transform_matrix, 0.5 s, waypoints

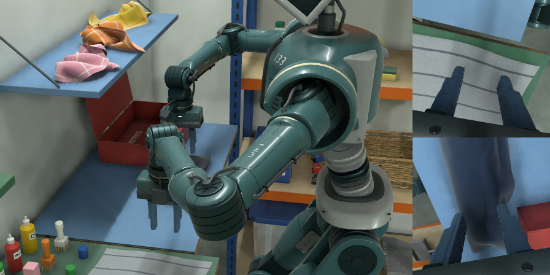R 385 -137 93, -6 0 -100, 100 -3 -6, 38. L 342 242 93, 1 0 -100, -100 0 -1, 41. Base. Camera 58 1268 799, 17 -89 -42, -98 -19 0
right matrix: 0.026 0.998 -0.058 0.385 1.000 -0.026 0.004 -0.137 0.003 -0.058 -0.998 0.093; gripper: 0.038
left matrix: 0.002 -1.000 0.007 0.342 -1.000 -0.002 0.003 0.242 -0.003 -0.007 -1.000 0.093; gripper: 0.041
base: 0.000 0.000 0.000

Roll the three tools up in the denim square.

right matrix: 0.045 0.999 -0.012 0.380 0.999 -0.044 0.003 -0.113 0.003 -0.012 -1.000 0.075; gripper: 0.096
left matrix: 0.001 -1.000 0.007 0.343 -1.000 -0.001 0.003 0.241 -0.003 -0.007 -1.000 0.092
